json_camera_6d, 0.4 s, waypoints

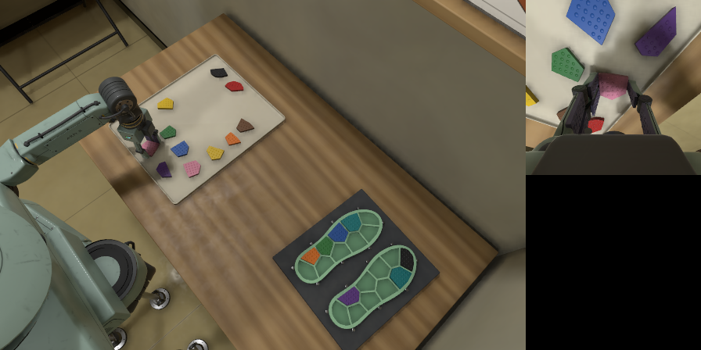R -346 -88 1062, 0 41 91, -29 88 -39, 46. Base. Camera 962, 0 -40 -91
{"arm": {"position": [-0.346, -0.088, 1.062], "rotation": [0.958, 0.262, -0.116, -0.286, 0.875, -0.390], "gripper": 0.046}, "base": [0.000, 0.000, 0.000]}

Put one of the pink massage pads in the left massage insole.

{"arm": {"position": [-0.337, -0.095, 1.036], "rotation": [0.957, 0.266, -0.118, -0.291, 0.874, -0.389], "gripper": 0.036}, "base": [0.000, 0.000, 0.000]}
